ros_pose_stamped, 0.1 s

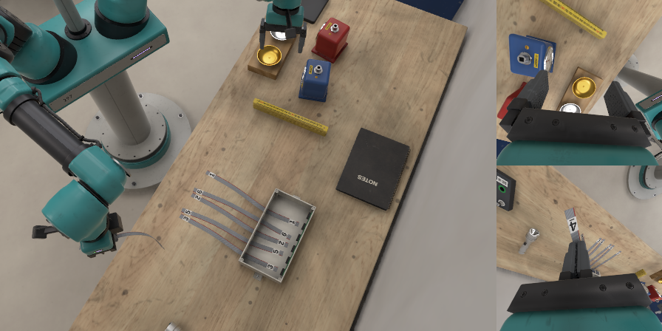R 753 -274 241, -1 0 -100, -93 37 1, 1. L 564 379 172, 22 -23 -95, -72 -70 1, 94. Camera 1109 -176 1144, -30 24 -92, 63 78 0
right_pose: {position: {x: 0.7531, y: -0.2736, z: 0.2409}, orientation: {x: 0.563, y: -0.826, z: 0.000, w: 0.005}}
right_gripper: {position: 0.0012}
left_pose: {position: {x: 0.5641, y: 0.3790, z: 0.1724}, orientation: {x: 0.909, y: -0.384, z: 0.147, w: 0.066}}
left_gripper: {position: 0.0940}

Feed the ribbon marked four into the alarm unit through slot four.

right_pose: {position: {x: 0.7380, y: -0.2259, z: 0.2519}, orientation: {x: 0.692, y: -0.722, z: -0.006, w: 0.004}}
right_gripper: {position: 0.0032}
left_pose: {position: {x: 0.5643, y: 0.3791, z: 0.1723}, orientation: {x: 0.909, y: -0.384, z: 0.147, w: 0.066}}
